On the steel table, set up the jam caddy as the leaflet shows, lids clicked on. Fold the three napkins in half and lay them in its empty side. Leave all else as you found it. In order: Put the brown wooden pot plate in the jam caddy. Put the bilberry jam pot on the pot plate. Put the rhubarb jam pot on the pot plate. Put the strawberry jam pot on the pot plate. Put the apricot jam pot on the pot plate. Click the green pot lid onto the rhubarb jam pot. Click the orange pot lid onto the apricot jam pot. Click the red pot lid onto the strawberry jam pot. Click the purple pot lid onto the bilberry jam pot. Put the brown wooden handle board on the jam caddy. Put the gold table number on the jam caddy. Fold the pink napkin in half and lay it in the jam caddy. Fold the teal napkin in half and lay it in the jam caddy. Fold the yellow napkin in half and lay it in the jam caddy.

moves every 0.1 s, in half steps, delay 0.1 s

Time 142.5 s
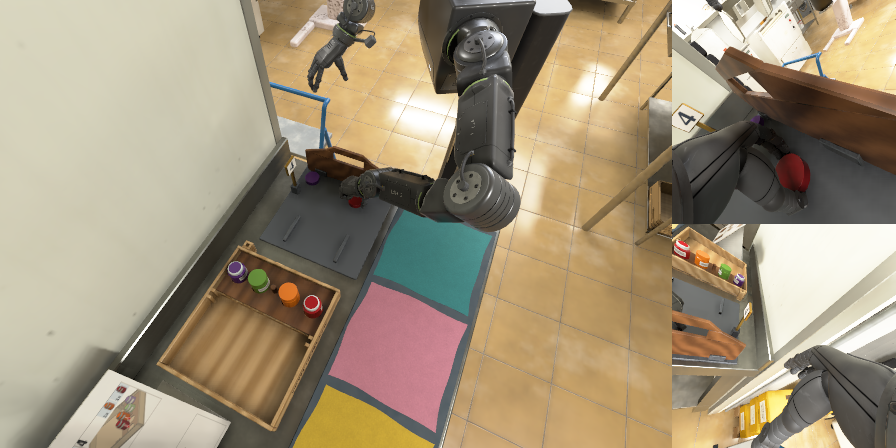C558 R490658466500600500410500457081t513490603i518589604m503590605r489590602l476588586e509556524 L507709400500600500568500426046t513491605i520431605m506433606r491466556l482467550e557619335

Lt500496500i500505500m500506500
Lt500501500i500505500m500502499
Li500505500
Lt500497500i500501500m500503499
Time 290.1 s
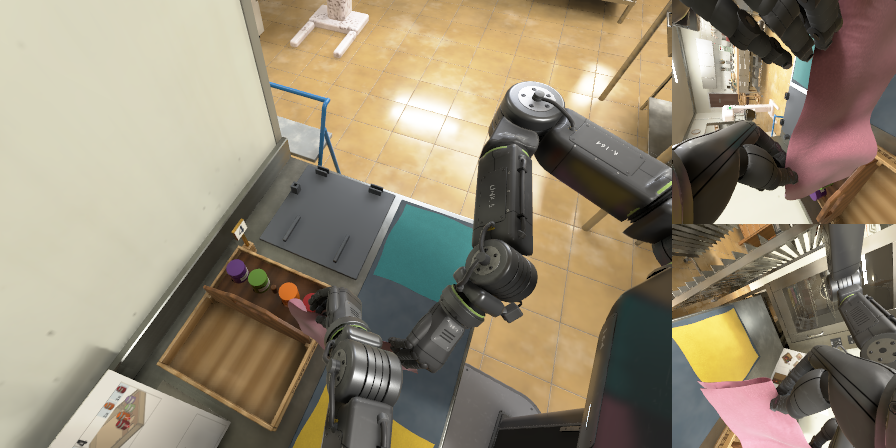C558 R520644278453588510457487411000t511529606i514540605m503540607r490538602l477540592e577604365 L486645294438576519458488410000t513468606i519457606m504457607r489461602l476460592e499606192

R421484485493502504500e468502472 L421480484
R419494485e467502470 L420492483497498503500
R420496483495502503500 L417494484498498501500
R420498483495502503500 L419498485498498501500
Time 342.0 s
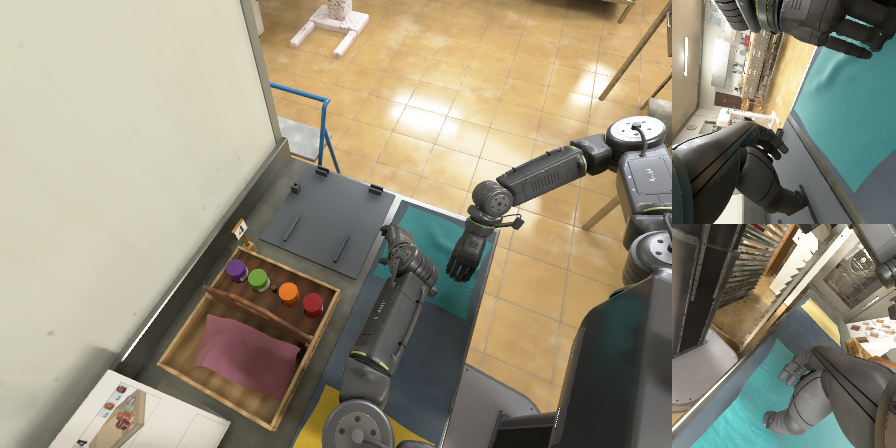C558 R575705341500600499457499410044t512511604i518568605m503568605r490568602l477570592e650637378 L524686346456587523457503410050t513492604i518430605m503429605r489429602l477427592e503638247

R499498496t500498500i500502500m500502500r500502500l500501500
R499498496498500501500t500493500i500507500m500507500r500507500l501504500
R499500496
R501508496
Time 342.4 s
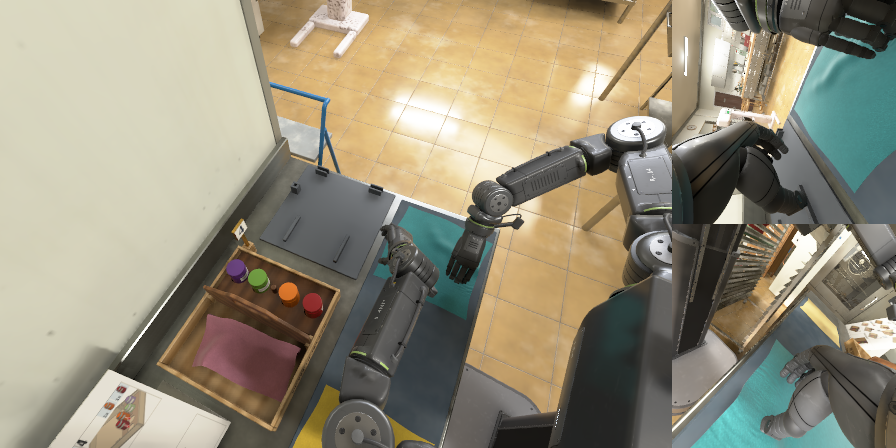C558 R574705341499600498457498410057t512505604i518574605m503574605r489575602l477575592e650637378 L524686346456587523457503410050t513492604i518430605m503429605r489429602l477427592e503638247

R501516496l500503499
R501520496
R501518498
R501514498
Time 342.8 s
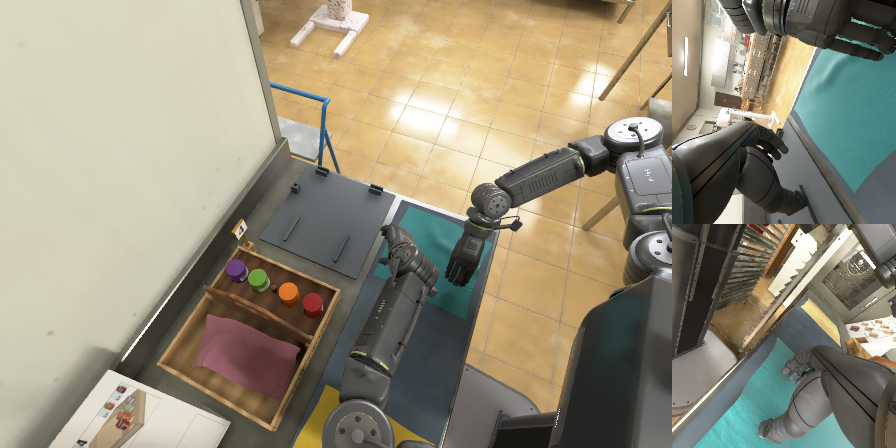C558 R574708340499600497457497410060t512503604i518575605m503576605r489576602l477577591e650638378 L524686346456587523457503410050t513492604i518430605m503429605r489429602l477427592e503638247

R501510498
R501506496
hold
hold
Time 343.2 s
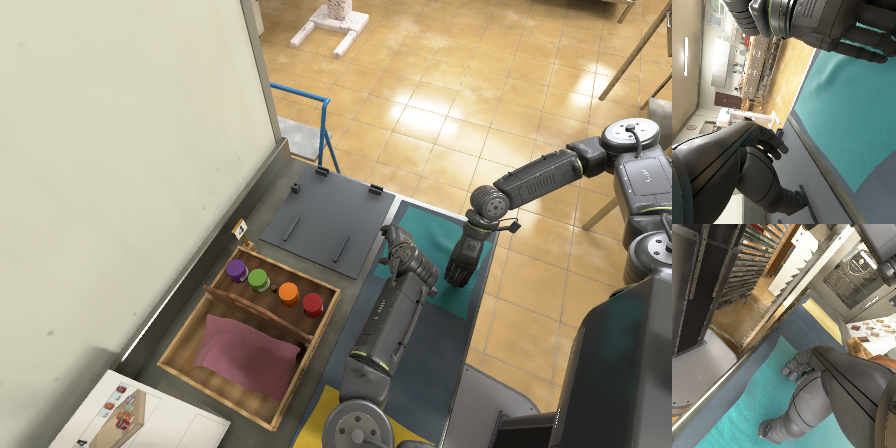C558 R574710340499600498457497410060t512503604i518575605m503576605r489576602l477577591e649639378 L524686346456587523457503410050t513492604i518430605m503429605r489429602l477427592e503638247

Rt501502500i500499500r500498500l500498501
Ri500498500m500498500
Rt501504500i500497500m500497500r500498500l500497501
R499500496t501506500m500499500r500494500l500495500
Rt501511500i500495500m500498500l500495500
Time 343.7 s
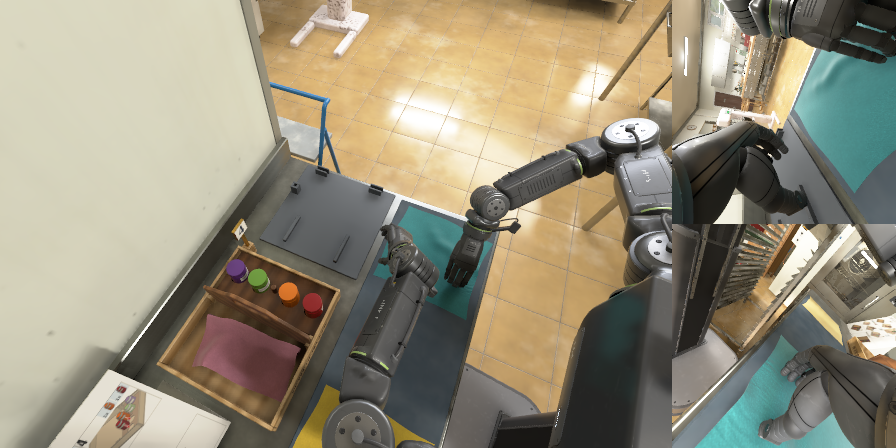C558 R574710340499600498457498410058t512503604i518574605m503574605r490574602l477575592e649639378 L524686346456587523457503410050t513492604i518430605m503429605r489429602l477427592e503638247

Rt500503500i500499500m500499500r500497500l500498500
R500500494t501507500i500497500m500498500r500497500l500497500
Rt500503500i500499500m500498500r500501500l500502500
Rt500506500i500498500m500499500r500497500l500497500
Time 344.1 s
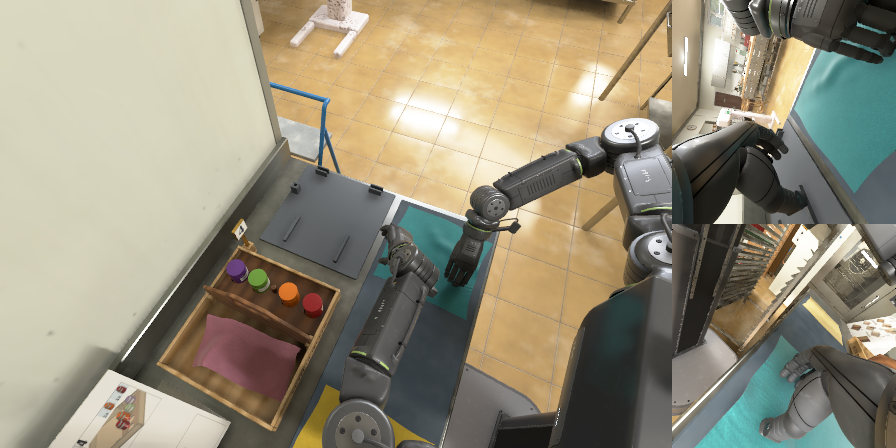C558 R574710340499600498457498410054t512505604i518570605m503572605r490569602l477570592e649639378 L524686346456587523457503410050t513492604i518430605m503429605r489429602l477427592e503638247

Rt501511500i500496500m500498500r500497500
R499500496t500503500i500499500m500499500r500499500l500499500
R500500494t501508500i500498500m500498500r500497500l500498500
Rt500503500i500501500m500498500r500502500l500503500
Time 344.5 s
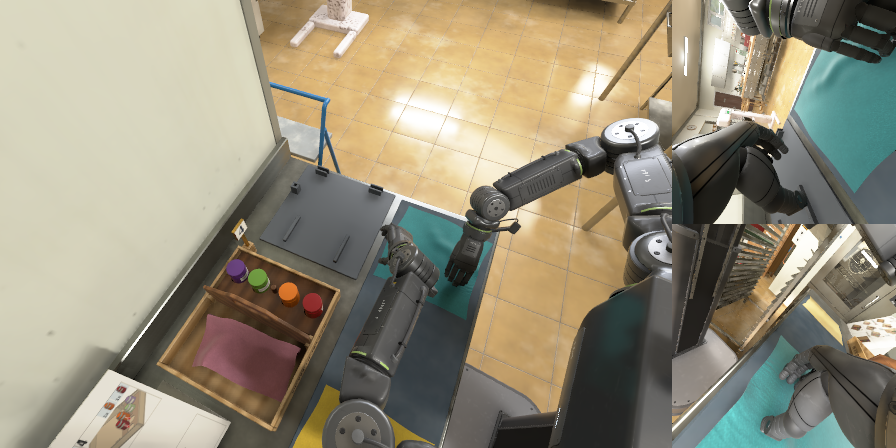C558 R574710340499600498457498410050t512507604i517568605m503570605r490567602l477569592e649639378 L524686346456587523457503410050t513492604i518430605m503429605r489429602l477427592e503638247

Rt500506500i500498500m500499500r500497500l500497500
Rt500504500i500501500m500499500r500503500l500502500
R499500496t501503500i500499500r500499500l500498500
Rt501508500i500497500m500498500r500497500l500497500
Rt500504500i500499500r500500499l500500499
Rt500505500i500499500m500499500r500497500l500498500
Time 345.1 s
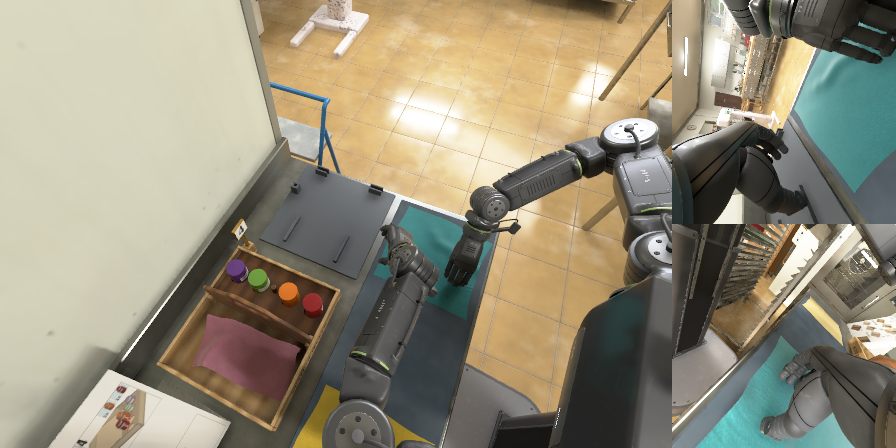C558 R574710340499600498457498410048t512507604i517566605m504569605r490566602l477567592e649639378 L524686346456587523457503410050t513492604i518430605m503429605r489429602l477427592e503638247

R500500494t501510500i500497500m500498500r500497500l500497500
Rt500506500i500499500m500498500r500500501l500501500
Rt500506500i500498500r500497500l500497500
Rt500503500i500501500m500499500r500502500l500502500
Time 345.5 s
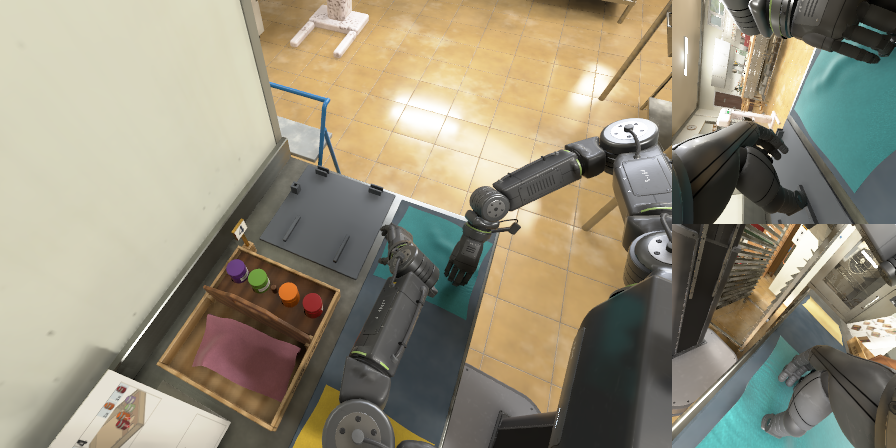C558 R574710340499600498457498410043t512509604i517564605m504566605r490563602l477565592e648639378 L524686346456587523457503410050t513492604i518430605m503429605r489429602l477427592e503638247

Ri500499500r500499500l500498500
Rt501508500i500497500m500498500r500497500l500496500
R500500494t500504500i500499500r500500499l500500499
Rm500499500r500499500l500499500
Rt501508500i500497500m500498500r500497500l500497500
